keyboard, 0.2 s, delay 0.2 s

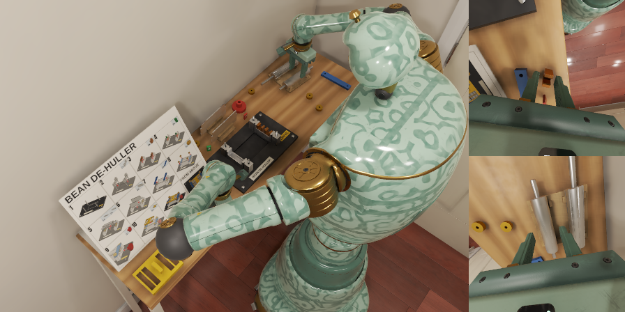R 241 1223 1197, 1 100 0, -65 0 76, 47. L -37 1261 630, 1 100 0, 40 -1 -92, 29. Base. Camera 1286, 0 83 55, 100 0 0

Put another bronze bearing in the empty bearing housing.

L> f1 s1 x18
